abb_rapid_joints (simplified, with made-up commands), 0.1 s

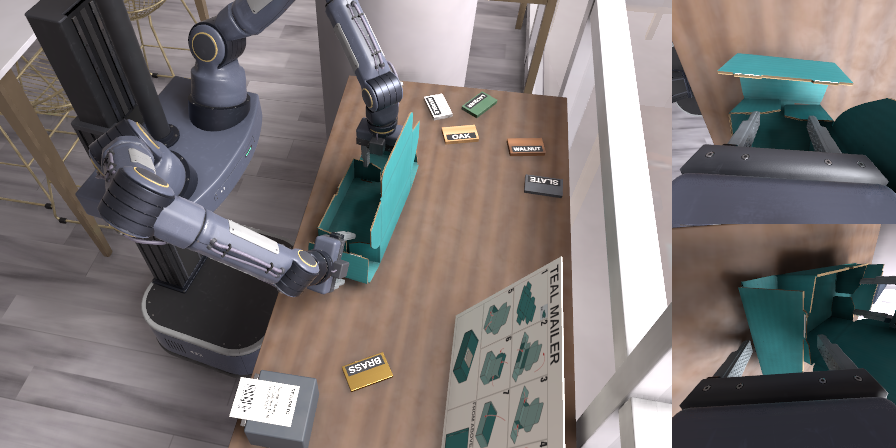R joints 32 50 22 93 16 40 -28, 520 -166 58, 14 70 -70, 0 70 71, 95. L joints -1 49 16 89 -41 55 -50, 517 109 79, 1 1 -100, 100 -1 1, 68. Torso joints 522. Base. Camera 810 -831 1112, -26 56 -79, 93 36 -5
T_ROB_R: MoveAbsJ [32.1,49.8,21.6,92.9,15.6,40.1,-27.9], v10, fine, tool0;
T_ROB_R: g_MoveTo 94.7;
T_ROB_L: MoveAbsJ [-1.4,49.2,16.1,89.3,-40.8,54.6,-50.3], v10, fine, tool0;
T_ROB_L: g_MoveTo 68.2;
Set_torso [522.0];
Set_base [0.0,0.0,0.0];

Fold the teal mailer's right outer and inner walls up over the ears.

T_ROB_R: MoveAbsJ [31.0,48.2,22.6,95.5,16.9,36.5,-26.9], v150, fine, tool0;
T_ROB_L: MoveAbsJ [-1.0,50.2,15.7,89.9,-41.2,53.3,-50.1], v80, fine, tool0;
T_ROB_L: g_MoveTo 69.0;
Set_torso [521.2];
Set_base [-0.1,0.2,0.0];
